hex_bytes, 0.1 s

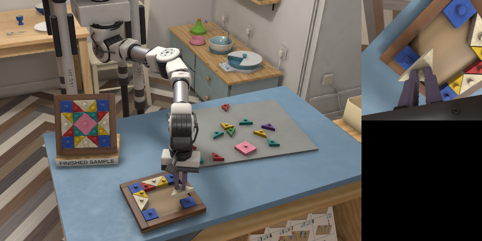R 9 854 951, 0 100 1, -100 0 10, 11. Base. Camera 936, 1 54 84, 100 -1 0

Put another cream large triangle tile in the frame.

8A385B81C7FA7FE81CFFF800800800
